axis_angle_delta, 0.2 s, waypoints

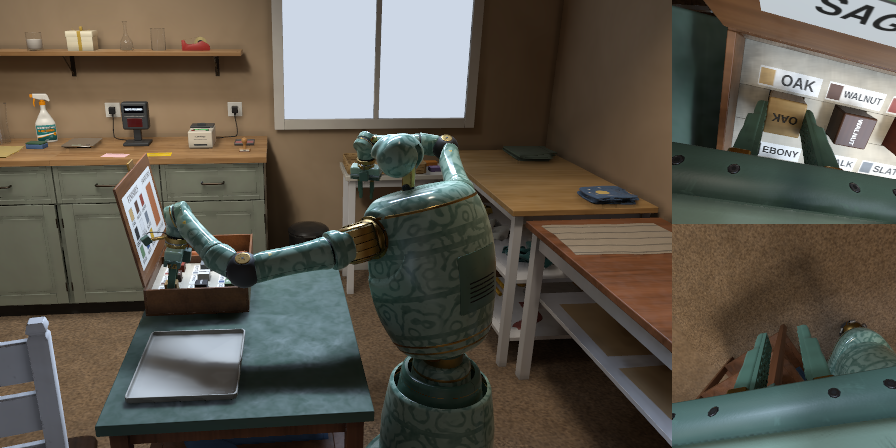R 584 -282 169, 9 -14 -99, -87 -50 -1, 30. L 575 565 75, 10 13 -99, 78 -63 -1, 35. Base. Camera -907 1364 834, 67 -67 -33, -70 -71 1

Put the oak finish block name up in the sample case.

right position: 0.0 0.0 -0.1; gripper: 3.0
left position: 0.0 0.0 -0.3; gripper: 2.6
base: 0.0 0.0 0.0
